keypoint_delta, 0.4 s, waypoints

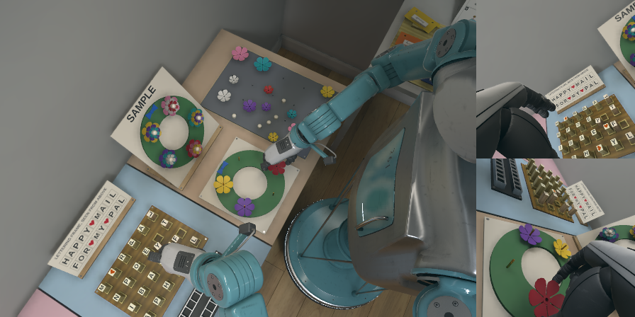R 90 1028 354, 0 100 -1, -97 0 -26, 33, tips 15 13 124, 15 79 125, 6 44 70. L -116 789 68, 0 100 0, 97 0 -25, 96, tips 15 12 123, 21 -106 124, 4 -106 125. Base. Camera 1092, -2 94 34, 100 2 0

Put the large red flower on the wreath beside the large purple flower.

R493504433496499489502500514t500502500i500498500m500500500 L500500500
